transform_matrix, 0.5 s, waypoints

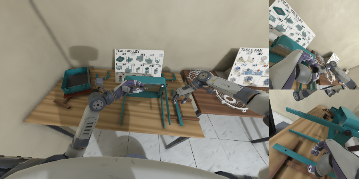R 507 -284 64, -24 1 -97, 0 100 1, 33, tips 15 23 124, 24 71 125, 6 72 125, -10 40 66, -21 39 59. L 440 0 272, 0 -100 -3, -99 0 14, 14, tips 15 -31 125, 24 -60 125, 6 -61 125, -10 -43 55, -22 -42 50. Base. Head 5 49. Camera 127 6 618, 65 5 -76, 8 -100 0
right matrix: -0.970 0.004 -0.244 0.507 0.002 1.000 0.006 -0.284 0.244 0.005 -0.970 0.064; gripper: 0.033; thumb: 0.015 0.023 0.124; index: 0.024 0.071 0.125; middle: 0.006 0.072 0.125; ring: -0.010 0.040 0.066; little: -0.021 0.039 0.059
left matrix: 0.139 -0.990 -0.004 0.440 -0.029 0.000 -1.000 0.000 0.990 0.139 -0.029 0.272; gripper: 0.014; thumb: 0.015 -0.031 0.125; index: 0.024 -0.060 0.125; middle: 0.006 -0.061 0.125; ring: -0.010 -0.043 0.055; little: -0.022 -0.042 0.050
base: 0.000 0.000 0.000
head: 0.082 0.859

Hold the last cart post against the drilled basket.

right matrix: -0.970 0.003 -0.244 0.507 0.002 1.000 0.006 -0.283 0.244 0.005 -0.970 0.025
left gripper: 0.000; thumb: 0.015 -0.041 0.122; index: 0.023 -0.055 0.123; middle: 0.006 -0.055 0.123; little: -0.021 -0.041 0.051
head: 0.083 0.859
